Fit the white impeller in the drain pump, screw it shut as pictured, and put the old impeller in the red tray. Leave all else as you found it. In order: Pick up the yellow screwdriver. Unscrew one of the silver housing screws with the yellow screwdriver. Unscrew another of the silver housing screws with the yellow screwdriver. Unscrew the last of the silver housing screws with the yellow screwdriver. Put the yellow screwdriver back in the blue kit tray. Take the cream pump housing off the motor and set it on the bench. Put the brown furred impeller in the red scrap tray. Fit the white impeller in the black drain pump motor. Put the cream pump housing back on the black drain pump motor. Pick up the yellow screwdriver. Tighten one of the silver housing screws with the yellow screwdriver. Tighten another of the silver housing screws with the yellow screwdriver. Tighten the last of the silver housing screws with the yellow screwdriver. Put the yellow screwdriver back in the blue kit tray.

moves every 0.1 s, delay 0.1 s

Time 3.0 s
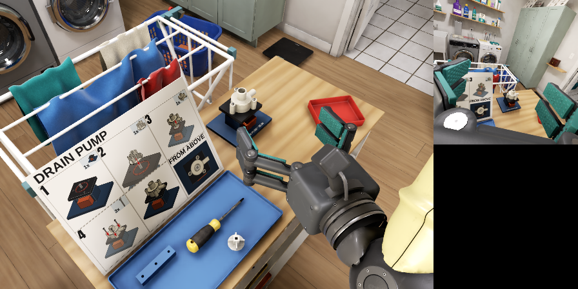C550 R527584326467514593594502533112e600488335

R500478500e501479500
R500479500e500480500
R500480500e500480500
R500481500e499480500
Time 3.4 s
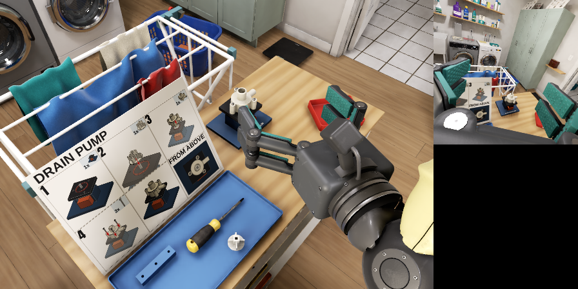C550 R527575326467514593594502533112e600479335

R500480499e499480500
R500479499e500480500
R500480500e500480500
R500480500e500480500
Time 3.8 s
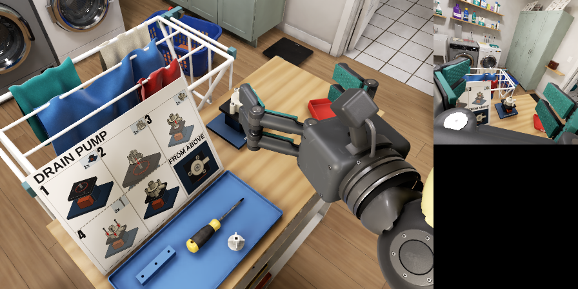C550 R527566326467514593594502533112e600470335

R500480500e500480499
R500481500e500480499
R500482500e498481500
R500485500e496482499
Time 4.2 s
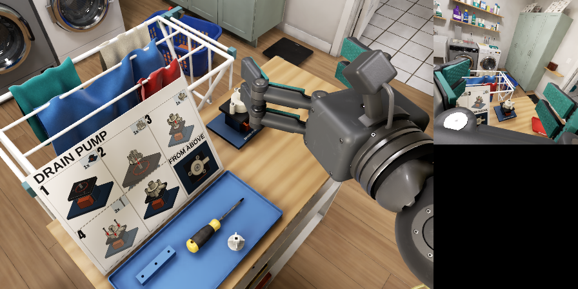C550 R527557326467514593594502533112e600461335

R500489500e497486499
R500493499e498492500
R500496499e500496500
hold
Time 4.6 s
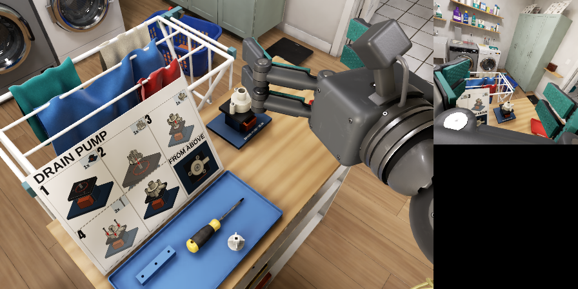C550 R527552326467514593594502533112e599455334

hold
hold
R496511500499497493460
R492524501497494486460
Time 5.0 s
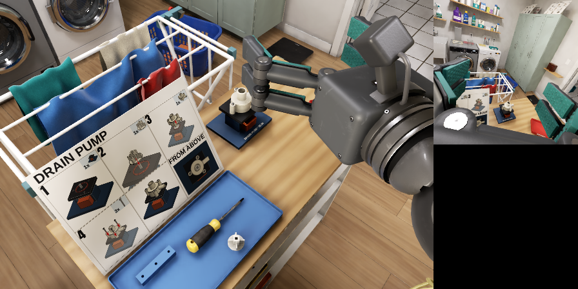C550 R526552326467515593594501534112e599455334

R489529502497493484460
R489529502497493484460
R490529500496493484476
R491529499496492484500
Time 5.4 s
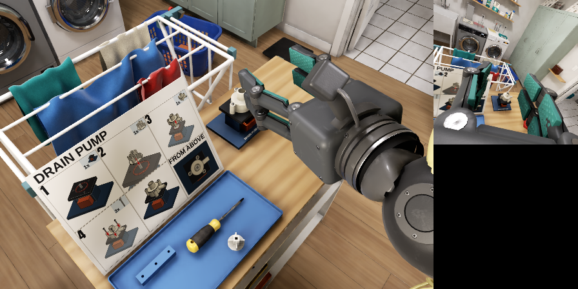C550 R522565327463528589588480543048e593459340

R490529501496492484500
R489529502496493483500
R489529501496493483500
R490529500496492484500
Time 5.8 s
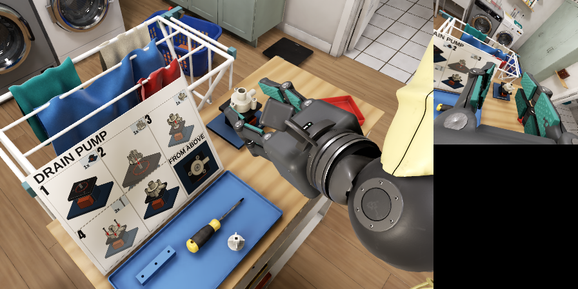C550 R517578327462542582575461554047e586466348

R491529500496492484500
R491529501496493484500
R490529501496493483500
R490530500496492483500
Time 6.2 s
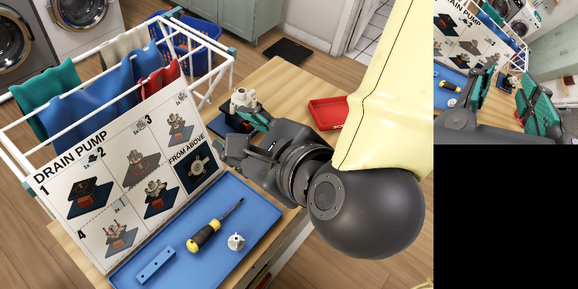C550 R513591327466556575557448564047e580473355

R490529500497492484500
R491529501497492484500
R491529501496493484500
R491529501496493484500
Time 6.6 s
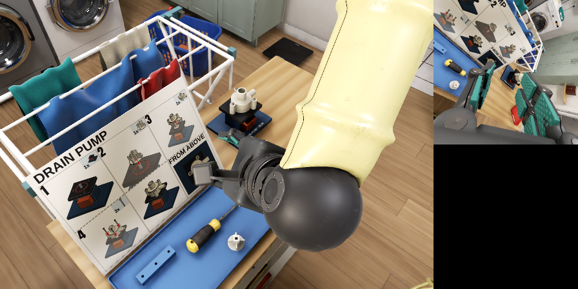C550 R509605328473568569534440572047e573483361

R490529500496492484500
R491529500496493483500
R491529500497493483500
R490529501497492484500
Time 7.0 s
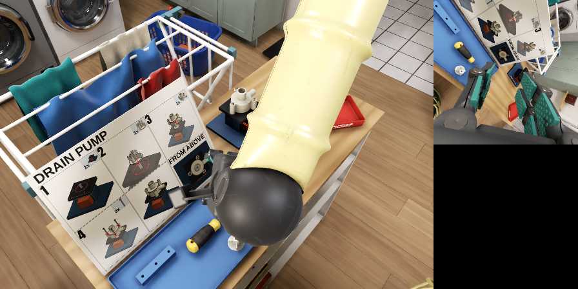C550 R505618328485577562510438578047e566494367

R490529501496493484500e485530511
R491529501496493484500e485532510
R491529501496493484500
R491529501496493484500
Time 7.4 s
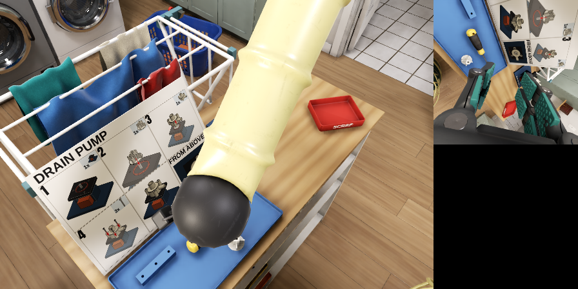C550 R500631328499582557486443581047e559507370

R491528500497492484500
R491528500497492484500
R491529501497493484500
R491529501497493484500
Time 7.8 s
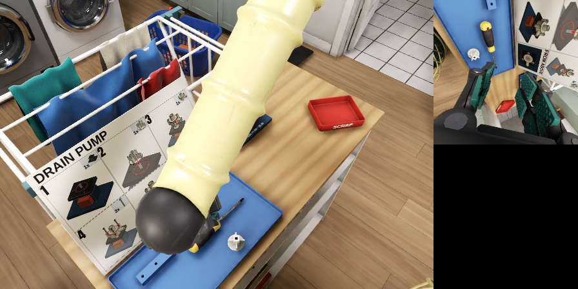C550 R496644328514584553463454581047e553521370

R491529500496493484500
R491529501496493484500
R491529501497492484500
R491528501497492484500
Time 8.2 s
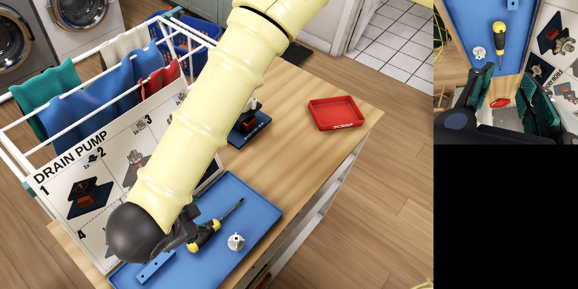C550 R492657329529581551445471578047e546537368

R491528501497493484500
R491528501497493484500
R492529500497492484500
R492526500497493486500
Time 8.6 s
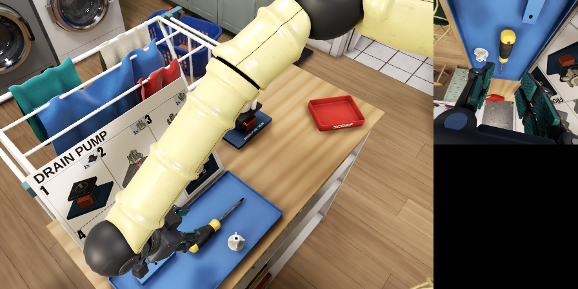C550 R488669329544574550432491572047e541555362

R495516501498496492500
hold
hold
hold
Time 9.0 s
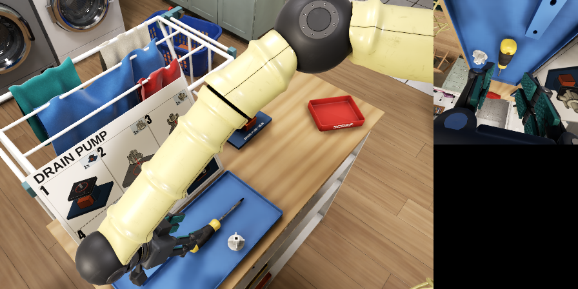C550 R486675329549571551428501569047e539565357

R506513500501500500500
R512526502
R515529507
R514523511
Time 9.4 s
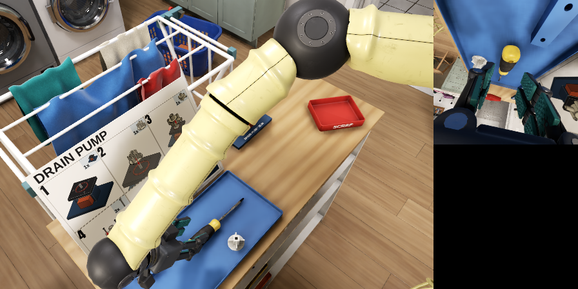C550 R489682330549570552427500569047e539568357

R513519511
R511515510
R509512509
R507509507
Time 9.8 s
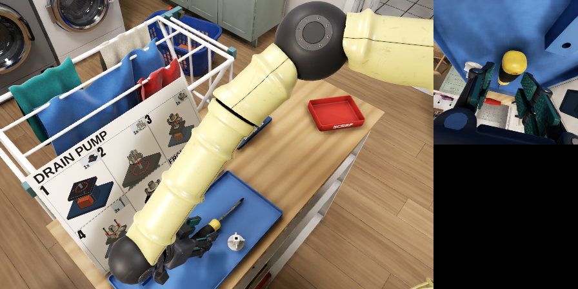C550 R495690335549570552427500569047e541572361

R504505503
hold
hold
R500499500500500500460
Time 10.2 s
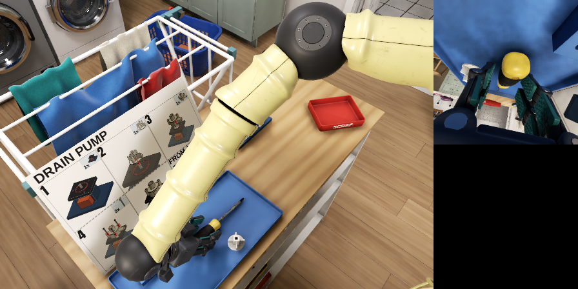C550 R496692336549570552428500569047e541574362

R500500500500500500460
R500500500500501500460
R500500500500500500467
hold
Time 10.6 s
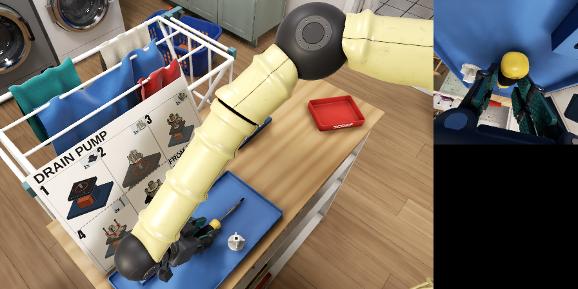C550 R496692336549570551428500569032e541574363

hold
R500498500
R500496500
R500491500
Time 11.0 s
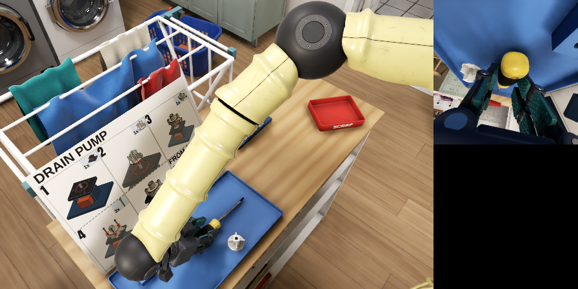C550 R496692337549571551427500569032e541573363

R500486499
R500482499
R500480500
R500483501
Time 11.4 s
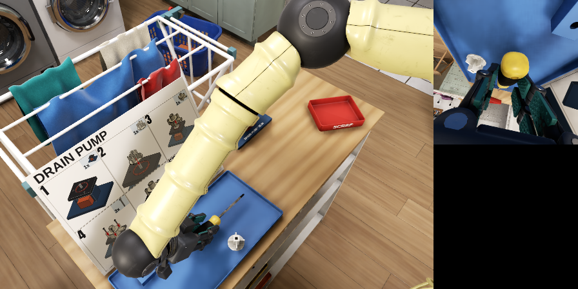C550 R496685336548571552427500569032e541569364

R500492500
hold
hold
hold
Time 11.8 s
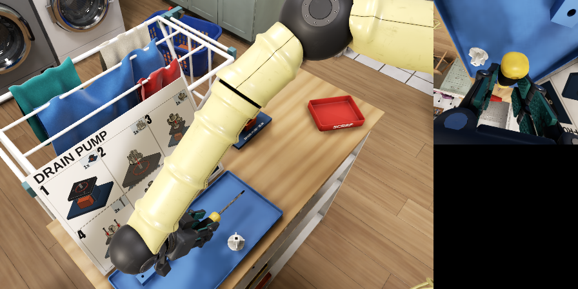C550 R496682336549571551428500569032e542566365

R501483505497501504500
R501466512494501507500
R502460522491501510500
R503462530489501511500
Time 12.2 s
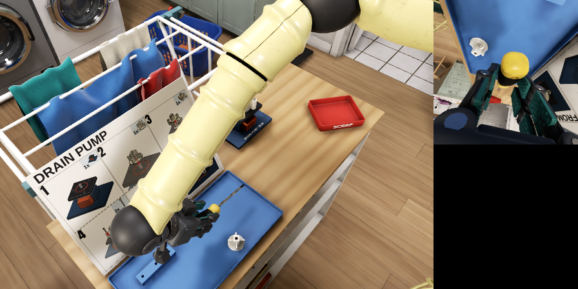C550 R496673340543577547428498569032e545558371

R503463535488502512500
R504465536487502512500
R506466536487501512500
R507467537488501512500
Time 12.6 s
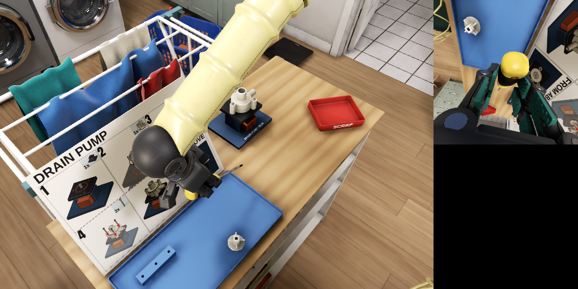C550 R498657355528591531430498571032e561541395

R507468538488502513500
R508470539488502512500
R510471540489501512500
R510472541489501512500
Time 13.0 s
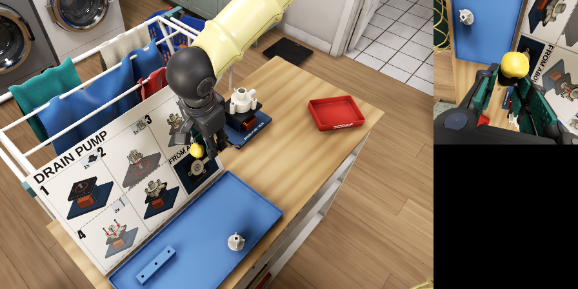C550 R501644372510599513432497573032e584533418

R511472540488501512500
R512474541488501512500
R512476542488501513500
R513478542488501513500
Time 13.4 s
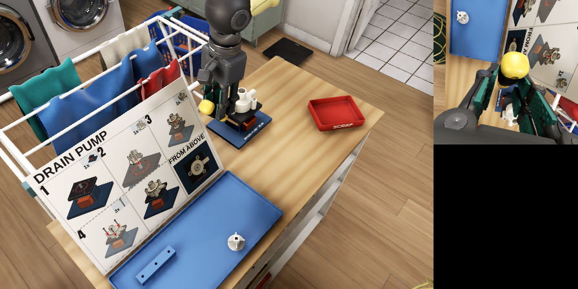C550 R506631390491599495433497574032e612533435

R514479542488501512500
R514480544488501512500
R515483544488501513500
R515485544488502513500
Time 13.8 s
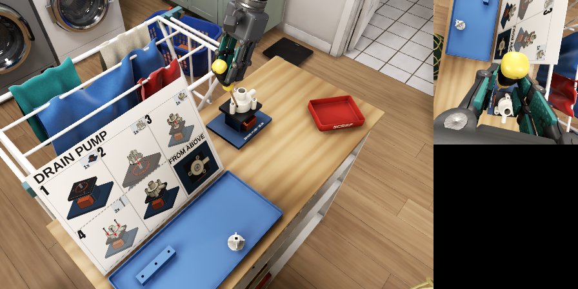C550 R512622409472593477435499576032e640540446

R515487545488502513500
R515492543488501513500
R513506533490501511500
R510518520492501508500
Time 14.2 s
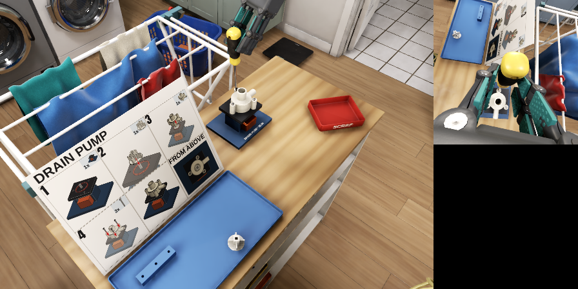C550 R519618429454580462437500577032e663552450

R505515508496500505500
R501505501
hold
hold
